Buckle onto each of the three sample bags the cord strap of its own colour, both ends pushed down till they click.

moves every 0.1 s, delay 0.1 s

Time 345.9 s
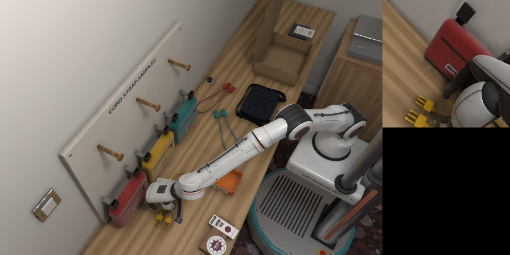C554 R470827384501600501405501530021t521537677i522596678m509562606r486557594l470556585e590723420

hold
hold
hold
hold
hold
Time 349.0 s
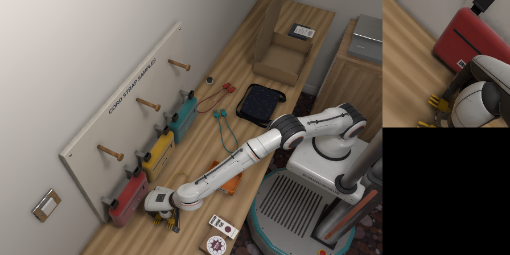C554 R467838381499600500406499533011t522544677i521592679m509562605r486557594l470556585e587732416

Rt500503499i501494498m500500499r500500499l500500499
Rt500508498i501489497m500500496r500500496l500500496
Rt501512496i502486495m500499495l501500496
Ri502487496m500500495r500500496l501501496
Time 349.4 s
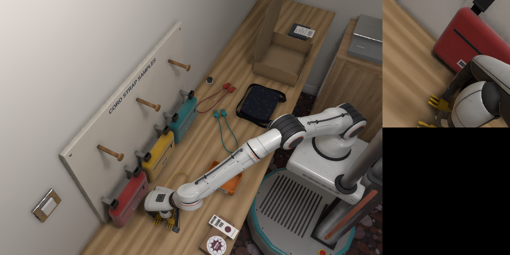C554 R467838381500600500406499533009t522545677i522589678m509562604r486557593l470556583e587732416

R503499501t501513496i502486496m500500495r500500496l501501496
R503488501m500500496r500500496
R503473501499498500500m500500496r500501496l501501497
R503452500500492500500t501512497m500500496r500501496l500501497
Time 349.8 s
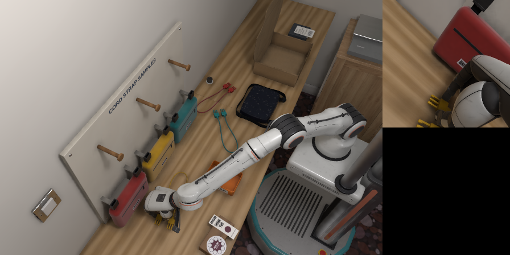C554 R468837381500600500406500533009t522545676i522588678m509562598r486557587l470557578e587731417

R506440499501485500500
R509437497501480501500m500500496r499501496l500501497
R513440496501477502500m500500496l500501497
R515444496502475503500
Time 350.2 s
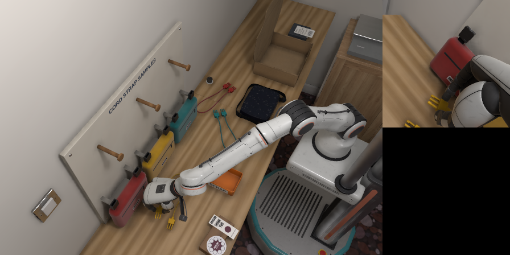C554 R470814380499600501401499514009t522545676i522588678m509562594r486558583l470558575e594716421

R516445497502475504500t501513497m500501497r500502498
R518446497501476506500
R519446496501476507500
R520446496502477509500i502487497m500501500r499502499
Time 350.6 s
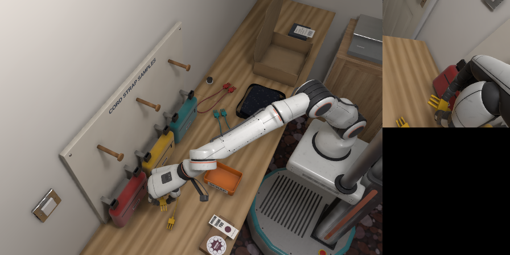C554 R476791378491600503403491477009t521545677i522588678m509563589r486560580l469559573e605701429

R520447497502479511500
R521447497503479513500
R521447497504481514500
R521446497506483516500
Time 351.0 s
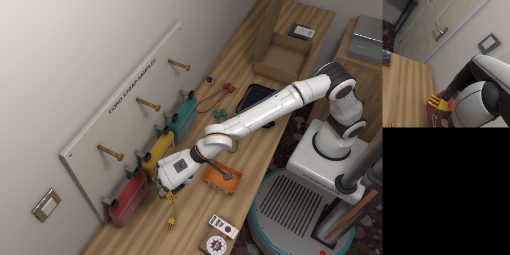C554 R483768376473596501419478446009t522546677i522589679m510564589r485561579l469559572e619689436

R520448498507485517500
R518450498508487518500
R518452498509490520500
R518455499510492520500
